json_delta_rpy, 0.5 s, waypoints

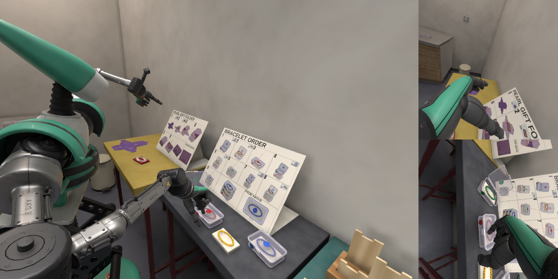R 472 -224 46, 32 -29 -90, 50 86 -10, 34, tips 15 13 125, 14 79 125, 6 43 74, -10 41 66, -21 39 60. L 392 413 354, 71 41 -58, 50 -86 0, 96, tips 15 12 123, 21 -106 124, 4 -106 125, -13 -107 122, -28 -104 102. Base. Camera 293 -753 521, 34 88 -32, 94 -35 3

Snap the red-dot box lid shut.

{"right": {"position": {"x": 2.0, "y": 11.4, "z": 33.2}, "rotation": {"roll": 0.4, "pitch": 0.6, "yaw": 1.2}, "grip": 0.56, "thumb": {"thumb_x": 0.0, "thumb_y": -13.5, "thumb_z": 0.0}, "index": {"index_x": 1.3, "index_y": 17.4, "index_z": 0.6}, "middle": {"middle_x": 0.0, "middle_y": 0.4, "middle_z": -0.3}, "ring": {"ring_x": -0.1, "ring_y": 0.2, "ring_z": -0.2}, "little": {"little_x": 0.2, "little_y": 0.0, "little_z": 0.1}}, "left": {"position": {"x": 0.7, "y": -0.2, "z": -0.2}}, "base": {"forward": 0.0, "left": 0.1, "turn_left": 0.0}}
